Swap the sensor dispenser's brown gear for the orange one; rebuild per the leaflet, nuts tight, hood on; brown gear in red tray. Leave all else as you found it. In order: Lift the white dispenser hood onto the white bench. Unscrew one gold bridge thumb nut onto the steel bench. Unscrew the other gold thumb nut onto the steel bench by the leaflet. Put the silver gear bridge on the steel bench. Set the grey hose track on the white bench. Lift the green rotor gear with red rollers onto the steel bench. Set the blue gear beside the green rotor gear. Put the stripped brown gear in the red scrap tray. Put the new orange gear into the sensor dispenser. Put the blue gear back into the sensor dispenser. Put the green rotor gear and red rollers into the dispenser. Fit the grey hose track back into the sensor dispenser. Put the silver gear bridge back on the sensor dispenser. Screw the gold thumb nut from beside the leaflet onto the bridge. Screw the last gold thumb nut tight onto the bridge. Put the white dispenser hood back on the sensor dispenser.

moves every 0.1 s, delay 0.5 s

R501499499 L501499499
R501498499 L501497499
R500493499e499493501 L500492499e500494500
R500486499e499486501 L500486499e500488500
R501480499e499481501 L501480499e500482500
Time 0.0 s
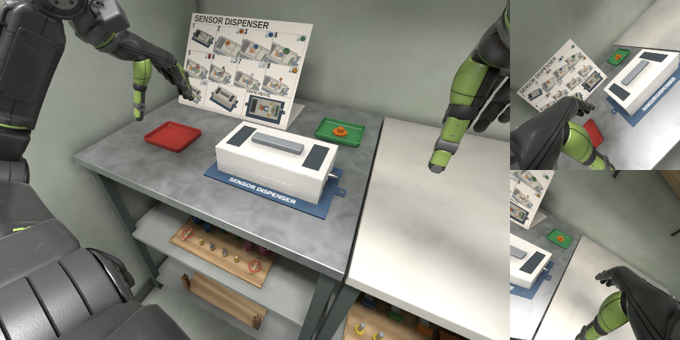C541 R558537308499600500563500577096t515488623i521606624m504606625r487607622l472604602e595505234 L455552362501600500437500422096t515512623i521394624m504394625r487393622l472396602e400559313 E539540

R501476499e498479501 L501476499e500478500
R501475499e498478501 L501474499e500476501
R500476499e498478501 L500476499e500478500
R500478499e499479501 L500478499e500480500
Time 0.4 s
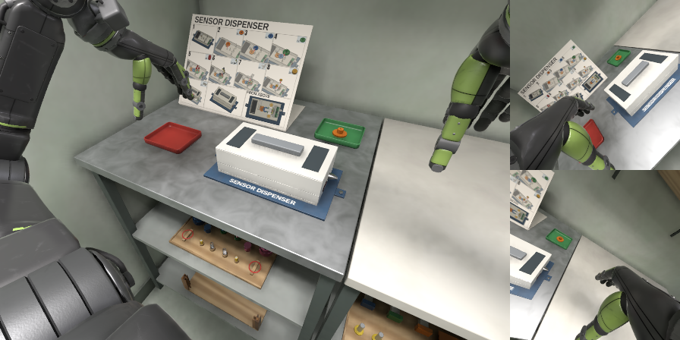C541 R558537308499600500563500577096t515488623i521606624m504606625r487607622l472604602e595506234 L455552362501600500437500422096t515512623i521394624m504394625r487393622l472396602e400559313 E539540

R500479499e499479501 L500479499e500481500
R501479499e499479501 L501478499e500480500
R501479499e499479501 L501478499e500480500
R501479499e499479501 L501479499e500480500
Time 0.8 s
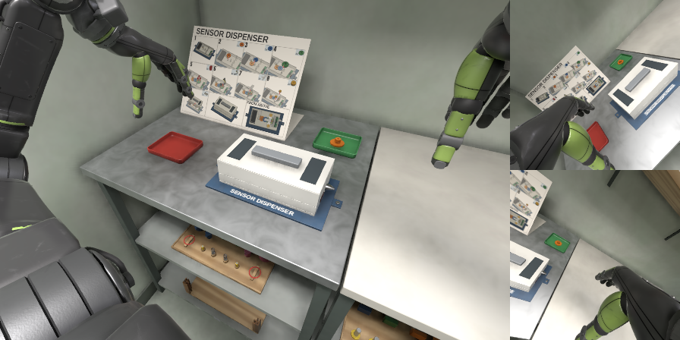C541 R558536308499600500563500577096t515488623i521606624m504606625r487607622l472604602e594505234 L455550362501600500437500422096t515512623i521394624m504394625r487393622l472396602e400559313 E539540

R501478499e499479501 L500478499e500480500
R500478499e499479501 L500477499e500480500
R500479498e499479501 L501478499e500480500
R500479498e499479501 L501479499e500480500
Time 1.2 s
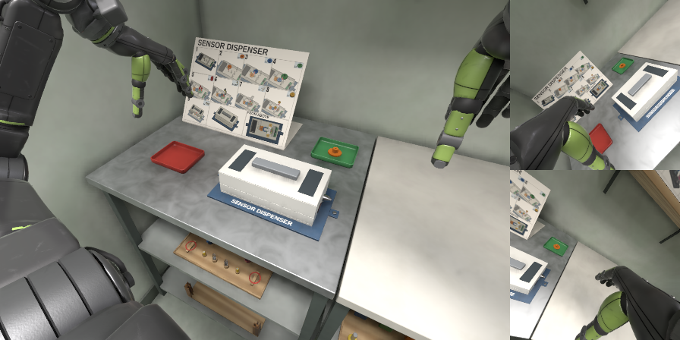C541 R558536308499600500563500577096t515488623i521606624m504606625r487607622l472604602e594505234 L455550362501600500437500422096t515512623i521394624m504394625r487393622l472396602e400558313 E539540

R501479499e499479501 L500479499e500481499
R501483499e500481501 L500482498e499484499
R500489499e501486501 L500489498e499490498
L501495499
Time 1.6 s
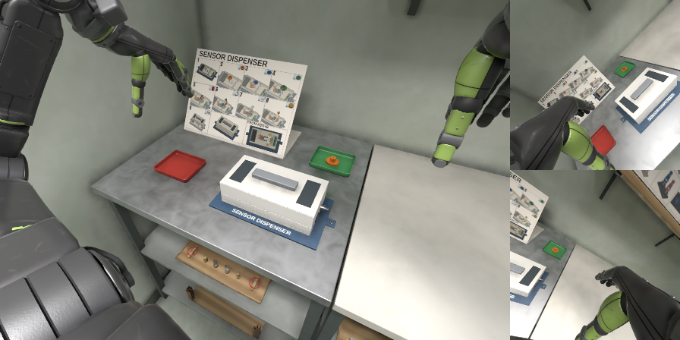C541 R558535308499600500563500577096t515488623i521606624m504606625r487607622l472604602e594505234 L455550362501600500437500422096t515512623i521394624m504394625r487393622l472396602e400558313 E539540

hold
hold
L500498498
hold
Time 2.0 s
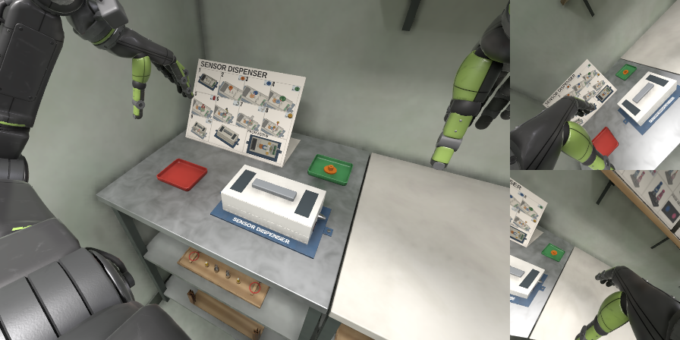C541 R558537308499600500563500577096t515488623i521606624m504606625r487607622l472604602e595505234 L455551362501600500437500422096t515512623i521394624m504394625r487393622l472396602e400559313 E539540

L500499497500501500500
L502504491500505500500
L505511484500511500500
L507518474500518500500
L507523466500523500500
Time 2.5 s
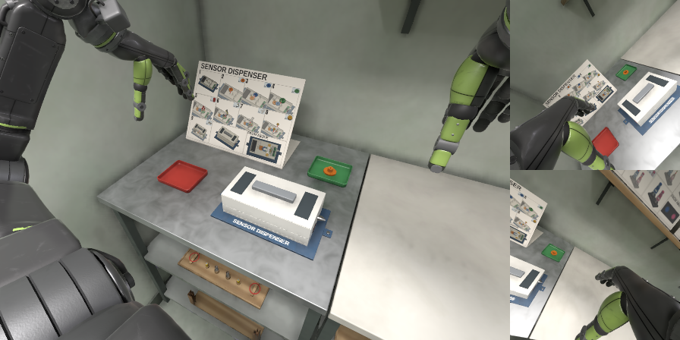C541 R558537308499600500563500577096t515488623i521606624m504606625r487607622l472604602e595505234 L455552362501600500437500422096t515512623i521394624m504394625r487393622l472396602e400559313 E539540

L505524461500525500500
L503521462500523500500e500527487
R501499498 L502515469500518500500e496517486
L501510478500513500500e495508488
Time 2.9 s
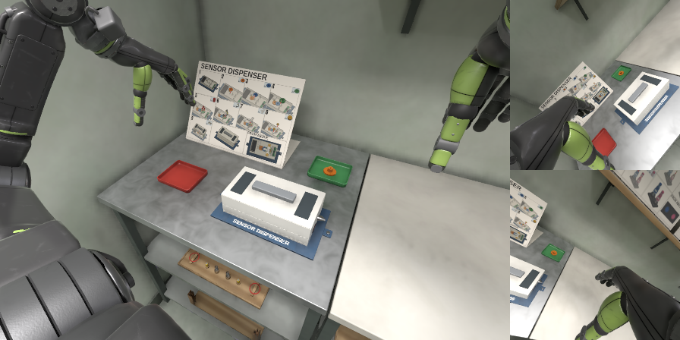C541 R558537308499600500563500577096t515488623i521606624m504606625r487607622l472604602e595505234 L456554360501600500433500426096t515512623i521394624m504394625r487393622l472396602e400562312 E539540

L501504489
L501500496499502500500
hold
hold
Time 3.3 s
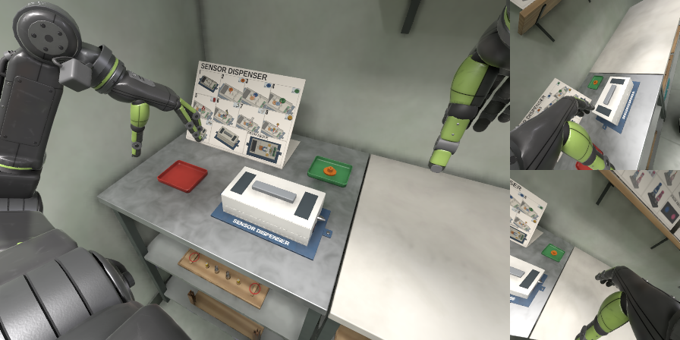C541 R558537308499600500563500577096t515488623i521606624m504606625r487607622l472604602e595505234 L459565343501600500410501456096t515512623i521394624m504394625r487393622l472396602e400575307 E539540

hold
L500498499
L500497498
hold
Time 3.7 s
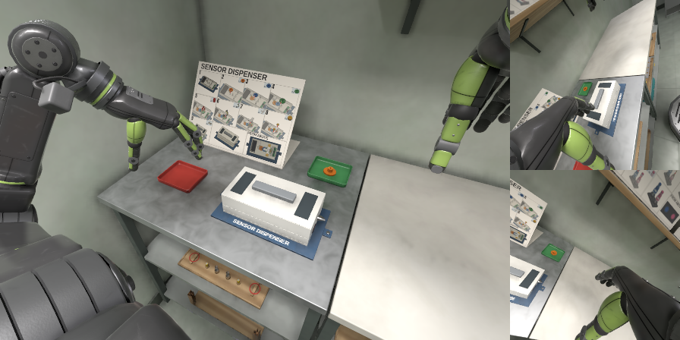C541 R558537308499600500563500577096t515488623i521606624m504606625r487607622l472604602e595505234 L459568338501600501406501466096t515512623i521394624m504394625r487393622l472396602e399577305 E539540

hold
hold
B500501503
B501502510
B501504521
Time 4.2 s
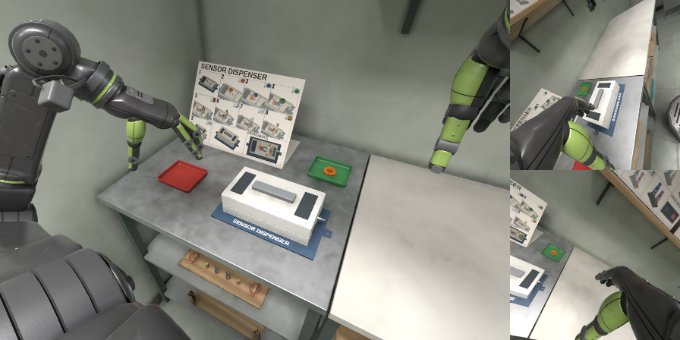C541 R558537308499600500563500577096t515488623i521606624m504606625r487607622l472604602e595505234 L459568338501600500406501467096t515512623i521394624m504394625r487393622l472396602e399577305 E539540

B501507532
R499499499 B502509541
B502511550
B502513559
B503514565
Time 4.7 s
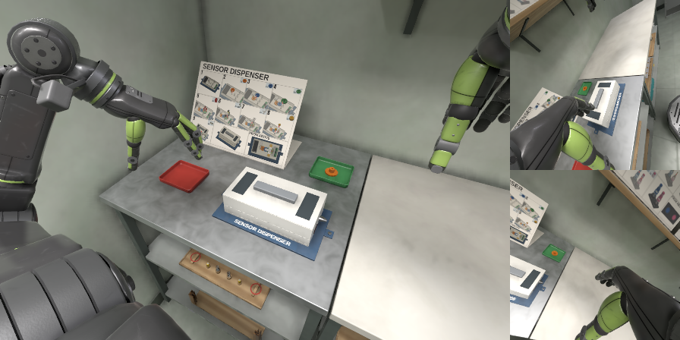C541 R558537308499600500563500577096t515488623i521606624m504606625r487607622l472604602e595505234 L459568338501600500406501467096t515512623i521394624m504394625r487393622l472396602e398577305 E539540

B503515570
B503516575
B503517578
B503517579
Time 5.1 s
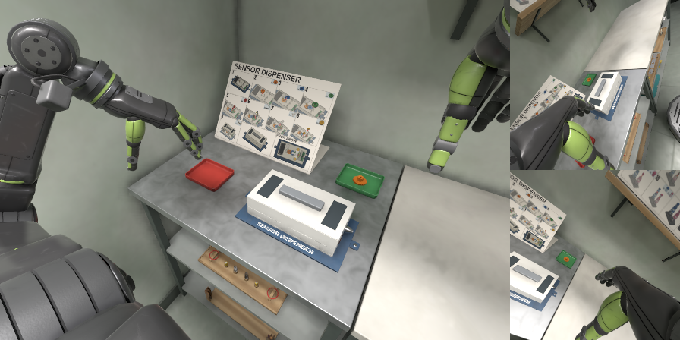C541 R558537308499600500563500577096t515488623i521606624m504606625r487607622l472604602e594505234 L458568338501600500406500467096t515512623i521394624m504394625r487393622l472396602e398577305 E539540

B503518580
B503517579
B502516575
B502515570
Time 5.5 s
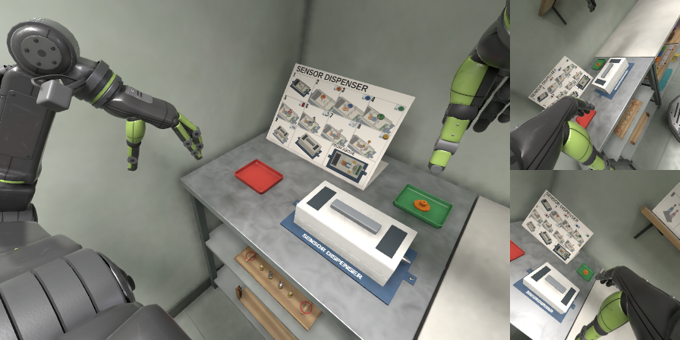C541 R558537308499600500563500577096t515488623i521606624m504606625r487607622l472604602e594505234 L459568338501600500406500467096t515512623i521394624m504394625r487393622l472396602e398577305 E539540

L501498497 B503514565
B503513558
B502511551
B502509542
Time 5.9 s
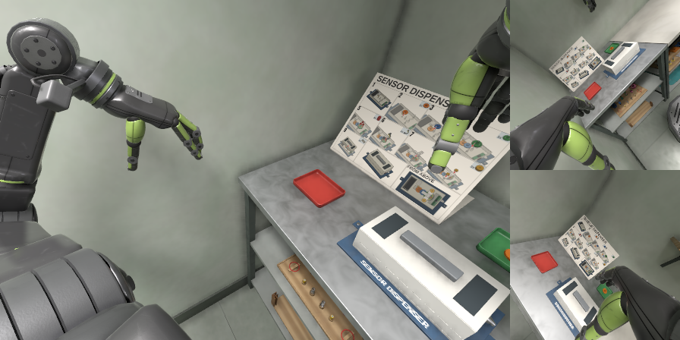C541 R558537308499600500563500577096t515488623i521606624m504606625r487607622l472604602e594505237 L459568338501600500406501467096t515512623i521394624m504394625r487393622l472396602e396577302 E539540

B502507533
B501505522
B500503512
hold
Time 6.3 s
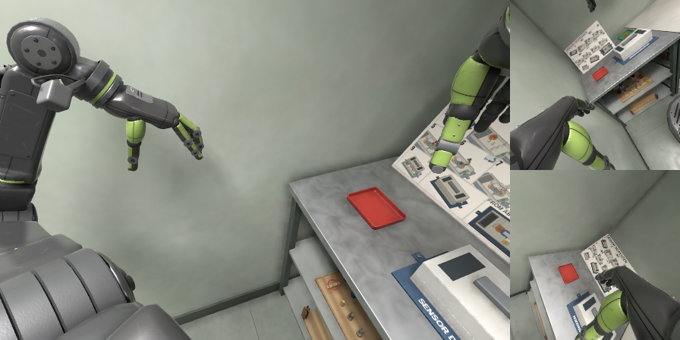C541 R558537308499600500563500577096t515488623i521606624m504606625r487607622l472604602e595505234 L459568338501600500406501467096t515512623i521394624m504394625r487393622l472396602e399577305 E539540

hold
hold
hold
hold
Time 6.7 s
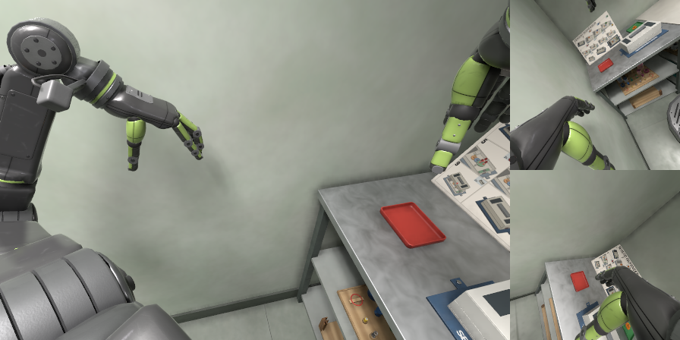C541 R558537308499600500563500577096t515488623i521606624m504606625r487607622l472604602e595505234 L459568337501600500406501467096t515512623i521394624m504394625r487393622l472396602e398577304 E539540

L500499499 E498500
E485501
E460503
E428505
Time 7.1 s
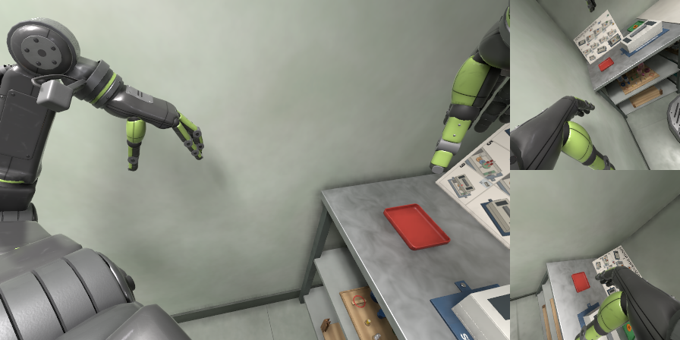C541 R558537308499600500563500577096t515488623i521606624m504606625r487607622l472604602e595505234 L459568338501600500406501467096t515512623i521394624m504394625r487393622l472396602e399577305 E539540

E396507
E371508
E354509
E348510
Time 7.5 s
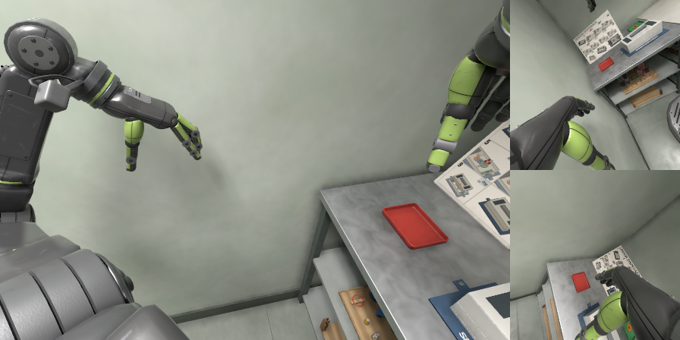C541 R557537309499600500562500578096t515488623i521606624m504606625r487607622l472604602e595505235 L457568337501600500406501465096t515512623i521394624m504394625r487393622l472396602e398577303 E538540

E352510
E367509
E392507
E425505
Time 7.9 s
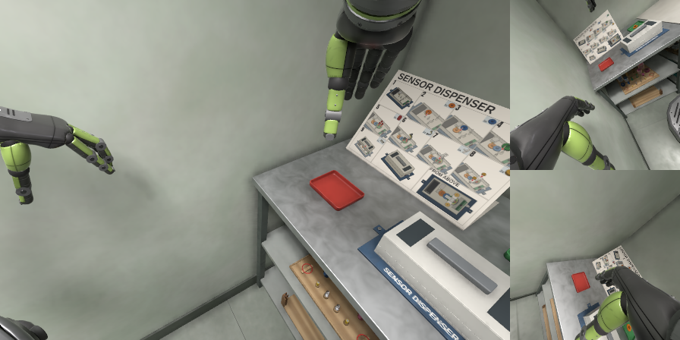C542 R521537324499600500528500596096t515488623i521606624m504606625r487607622l472604602e583504271 L418567313501600500426501432096t515512623i521394624m504394625r487393622l472396602e375576259 E516542

hold
hold
hold
hold
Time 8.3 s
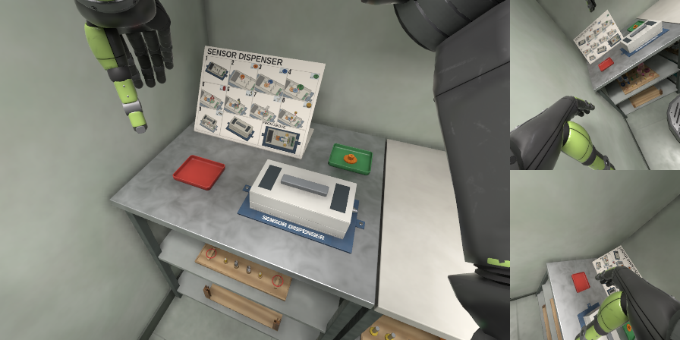C545 R457536318499600500465500594096t515488623i521606624m504606625r487607622l472604602e539503312 L381566247500600500482501402096t515512623i521394624m504394625r487393622l472396602e379575178 E479544

hold
hold
hold
hold
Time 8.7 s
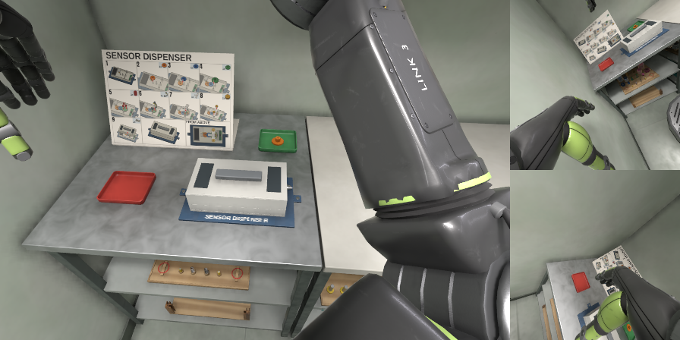C545 R435535304500600499442500582096t515488623i521606624m504606625r487607622l472604602e516503320 L379566216500600501507501400096t515512623i521394624m504394625r487393622l472396602e395575149 E464545

Ri501500500r500495501
Rm501500500r500472499l501485506
Ri502500500m502500500r501440477l505454502
Rr502443452l507438477
Rr506470449l506455454
Rr502494471l504484459
Rr500500489
Rl501500495
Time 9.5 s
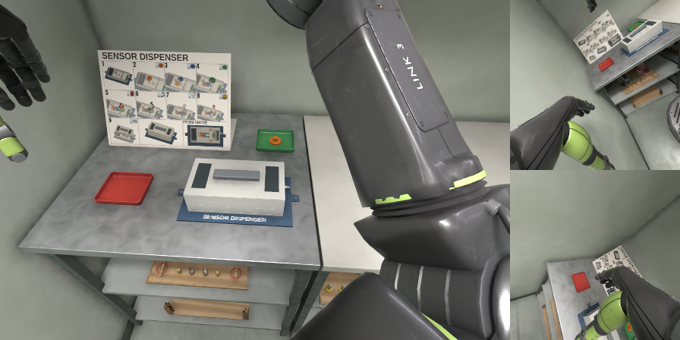C545 R434535304500600499442500581096t515488623i522605624m504606625r487603622l472604603e515503320 L379566215500600501508501400096t515512623i521394624m504394625r487393622l472396602e396575149 E464545

R503500502499502500500t500509501i500488501m500491500l501501498
R506501506496508501500t500512501i500485501m500488500
R510503511492515502500t500514501i501487500m500488500
R514504517488524502500t500512500i501489500m500488500
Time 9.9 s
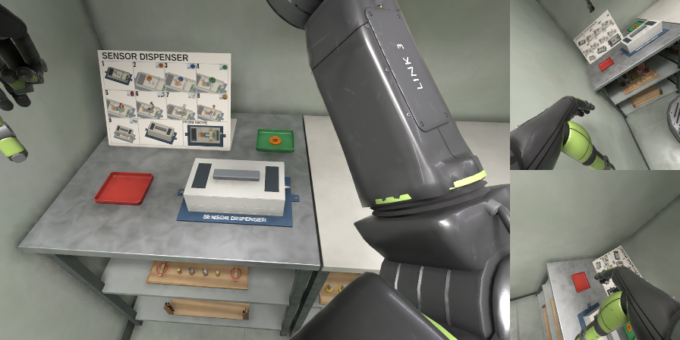C545 R434535304500600499442500581096t515488623i523606624m506606625r490540569l478538566e515503320 L379566215500600501508501400096t515512623i521394624m504394625r487393622l472396602e396575149 E464545

R517505520485530503500t500512500i500488500m500488500e512497503
R517504519485531504500t500512500i500488500m500488500e515495502
R516503518484531504500t500511500i500490500m500488500e513500505
R515503516484531505500t500509500i500495500m501495500
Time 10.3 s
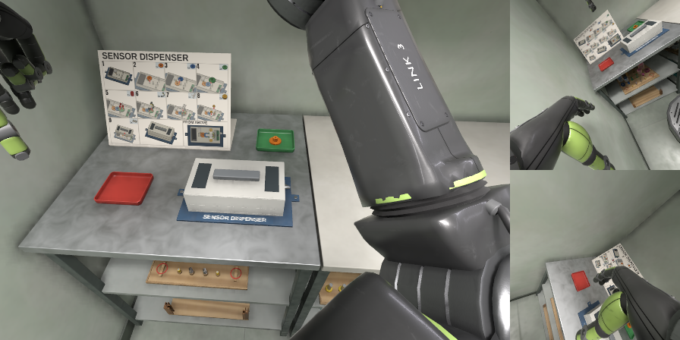C545 R435535304500600498444501583091t515493624i523597626m506601625r490540566l479539560e516503320 L379566215500600501508501400096t515512623i521394624m504394625r487393622l472396602e396575149 E464545

R514503514484531505500t500502500i500497500m501495500
R512502513484531505500t500502500m500496500
R510502512483531506500t500503499i500497499m500497499l500500499
R509502510483531506500t500502500i500499500m500499500l500499500
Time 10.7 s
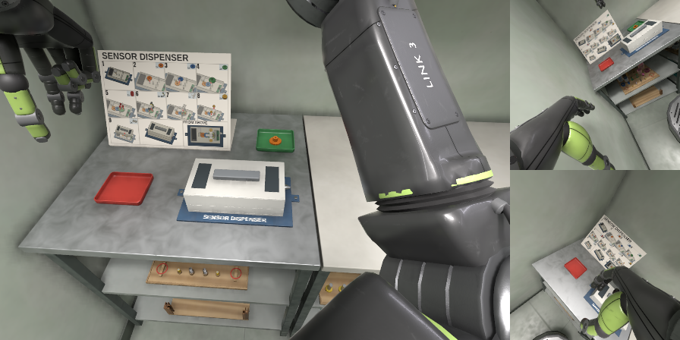C546 R441538311489597478483520597055t515511624i524579625m506583625r490540566l479539560e521503322 L379566215500600501508501400096t515512623i521394624m504394625r487393622l472396602e396575149 E464545

R508501509483530506500t500507499i499497500m500496499r500500499l500500499
R506500508482530506500t500500501i500501500m500500501r499500500l500500501
R504499507481530506500t500499500m500501500l500501500e513506505
R503499507481529506500l500500501
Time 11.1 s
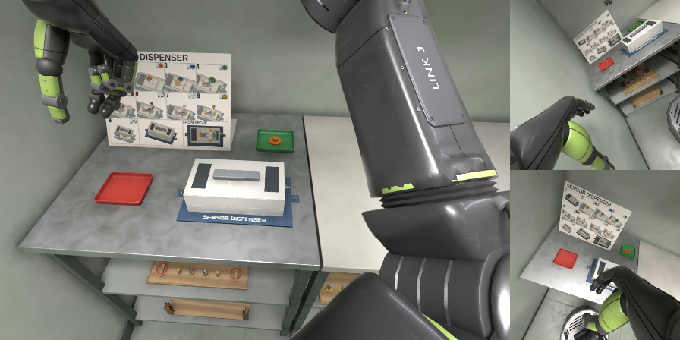C546 R445539317468588465525543586041t515518625i524573625m507575625r490540566l479539560e526506326 L379566215500600501508501400096t515512623i521394624m504394625r487393622l472396602e396575149 E464545

R501499506481528506500
R499498505480528506500
R498497505478528506500
R497497506478527506500l500500499
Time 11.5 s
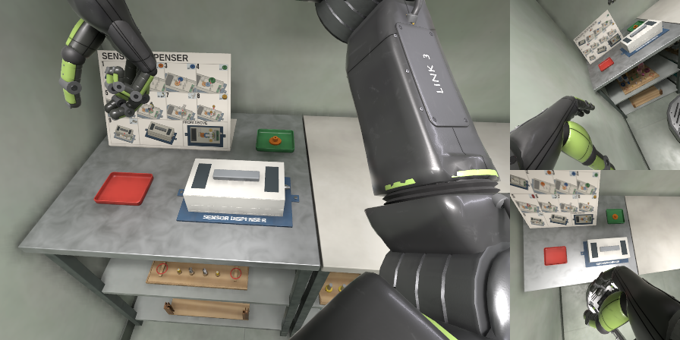C546 R447540321443574464553566553033t515523624i523571625m506572625r490540566l479539559e532510330 L379566215500600501508501400096t515512623i521394624m504394625r487393622l472396602e396575149 E464545

R496497506478527506500
R495495506477526506500
R494495506476526506500
R493495507475525506500
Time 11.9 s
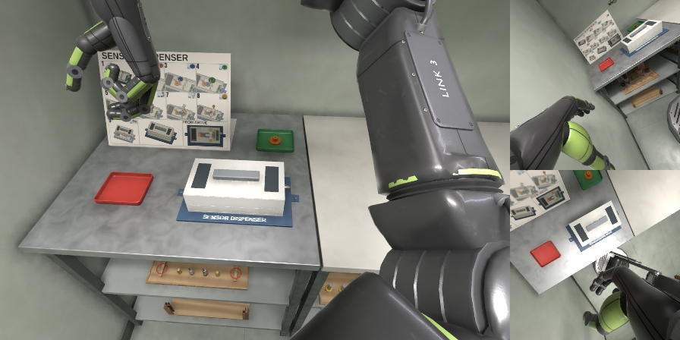C546 R446539324425561472560579511037t515521624i524573625m506574625r490540566l478539560e538513332 L379566215500600501508501400096t515512623i521394624m504394625r487393622l472396602e395575149 E464545

R493494507475524505500
R493494509475524505500
R492494510474524505500
R492494512473523505500
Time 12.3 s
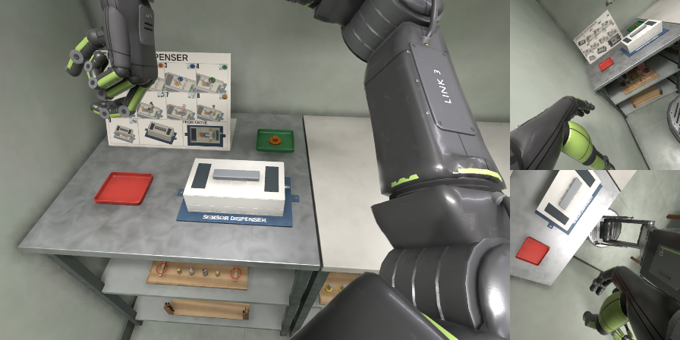C546 R443537327411545491544578455038t515521624i524573625m506574625r490540566l478539559e543518334 L379566215500600501508501400096t515512623i521394624m504394625r487393622l472396602e395575148 E464545

R493494513473522505500
R494496514473522505500
R494497515473522505500
R494497517473522505500
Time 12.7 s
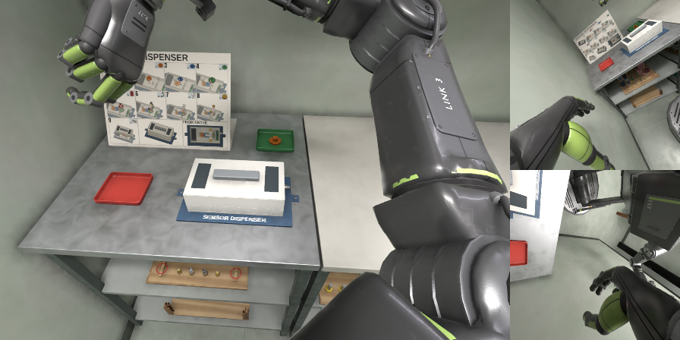C546 R439534332408538510514555418038t515521624i524573625m506574625r490540566l478539559e547523336 L379566215500600501508501400096t515512623i521394624m504394625r487393622l472396602e395575148 E464545

R495499518473522505500
R497501520472522505500
R499503521472522505500
R500506521472522505500
